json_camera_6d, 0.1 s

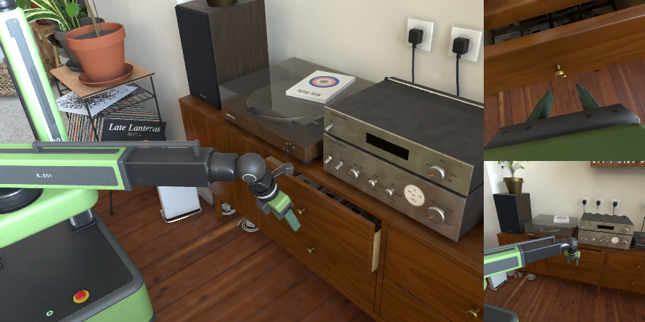R 132 170 1288, 43 60 68, 59 38 -71, 55. Camera 920, -10 -84 -53
{"arm": {"position": [0.132, 0.170, 1.288], "rotation": [0.685, -0.703, 0.189, 0.589, 0.383, -0.711], "gripper": 0.055}}

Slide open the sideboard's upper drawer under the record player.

{"arm": {"position": [0.135, 0.168, 1.290], "rotation": [0.685, -0.703, 0.189, 0.589, 0.383, -0.711], "gripper": 0.055}}
